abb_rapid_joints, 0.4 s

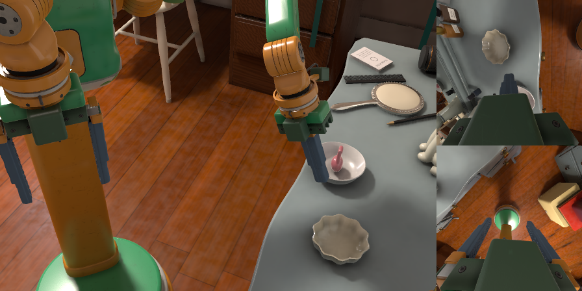R joints 121 2 -98 66 -60 97 -117, 369 2 264, 0 0 -100, 0 -100 0, 80. L joints 49 98 -68 119 61 -62 -18, 326 410 87, 32 26 -91, -70 -58 -41, 0. Torso joints 730. Camera 805 17 701, -68 28 -68, 37 93 2
T_ROB_R: MoveAbsJ [120.6,2.3,-97.7,65.6,-59.6,97.0,-116.9], vmax, fine, tool0;
T_ROB_R: g_MoveTo 80.0;
T_ROB_L: MoveAbsJ [49.0,98.1,-67.7,119.0,60.9,-61.9,-17.9], vmax, fine, tool0;
T_ROB_L: g_MoveTo 0.0;
Set_torso [730.4];

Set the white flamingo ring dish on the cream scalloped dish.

T_ROB_R: MoveAbsJ [120.6,2.3,-97.7,65.7,-59.6,97.0,-116.8], vmax, fine, tool0;
T_ROB_L: MoveAbsJ [46.8,104.3,-71.8,124.4,57.5,-58.7,-7.9], vmax, fine, tool0;
T_ROB_L: g_MoveTo 29.8;
